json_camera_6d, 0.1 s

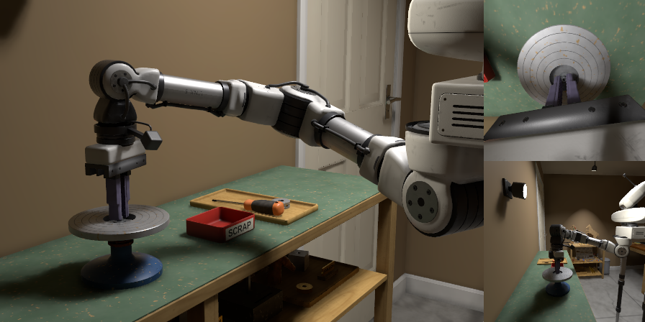R -211 87 1007, 0 98 20, -39 18 -90, 10. Base. Camera 405, -1 -98 -21
{"arm": {"position": [-0.211, 0.087, 1.007], "rotation": [0.919, 0.082, -0.385, -0.394, 0.183, -0.901], "gripper": 0.010}, "base": [0.000, 0.000, 0.000]}

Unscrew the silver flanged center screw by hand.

{"arm": {"position": [-0.210, 0.086, 1.007], "rotation": [0.996, -0.017, 0.091, 0.092, 0.204, -0.975], "gripper": 0.008}, "base": [0.000, 0.000, 0.000]}
